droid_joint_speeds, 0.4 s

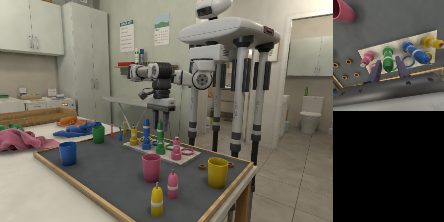R joints 50 94 -86 129 -85 91 -110, 605 88 131, 1 -2 -100, 15 -99 2, 39. Torso joints 690. Base. Camera 1090 669 333, -65 -74 -17, -75 66 2

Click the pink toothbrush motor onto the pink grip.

[-0.14, 0.25, 0.42, -0.23, 0.44, 0.23, -0.01, 0.61, 0.000, 0.000, 0.000, 0.000]
